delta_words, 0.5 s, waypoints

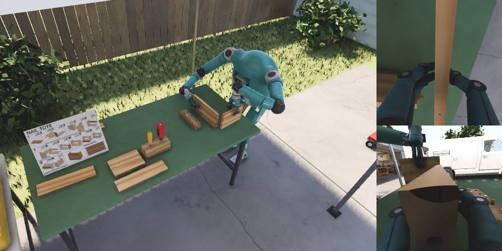R 160 1274 1611, 60 1 -80, -80 0 -60, 28, tips 0 -23 146, 12 22 147, -12 22 147. L 395 1216 1461, 2 100 0, 62 -1 -78, 11, tips 0 17 145, 12 -11 147, -12 -11 146. Base. Camera 1359, 3 68 73, 100 -5 0

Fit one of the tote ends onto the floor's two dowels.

R right 0 open 1t500500500i500501500m500500501 L left 9 down 33 away 8 cw 3 close 11t500472486i500526487m500525486
